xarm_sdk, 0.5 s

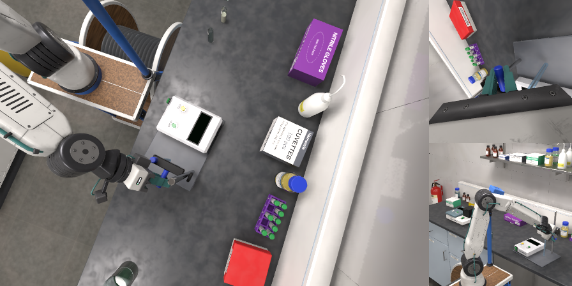R 496 529 173, 9 66 -75, -10 -74 -66, 15. Camera 395 646 706, -10 -3 -99, -33 94 0
arm.set_servo_cartesian([496.0, 529.0, 172.8, -138.4, 0.0, -7.4])
arm.set_gripper_position(119)

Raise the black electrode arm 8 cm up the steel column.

arm.set_servo_cartesian([496.1, 529.1, 174.7, -138.4, 0.0, -7.4])
arm.set_gripper_position(2)
